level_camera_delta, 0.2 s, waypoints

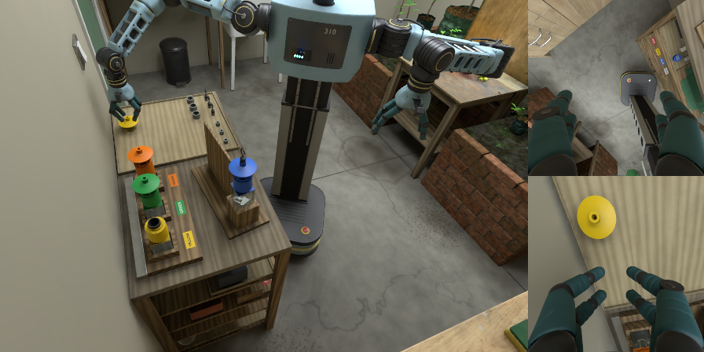R -471 750 971, 1 100 -1, 99 -1 15, 28, tips 18 -22 131, 19 22 131, -19 22 131, -19 -22 131. L 420 555 715, 0 100 0, -98 0 19, 112, tips 19 66 131, 19 -66 131, -19 -66 131, -19 66 131. Base. Camera 1708, 4 74 68, 100 -5 0

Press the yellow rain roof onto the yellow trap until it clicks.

R460540565501475501499t500500500i500500500m500499500r500500500 L500500500 B499499500
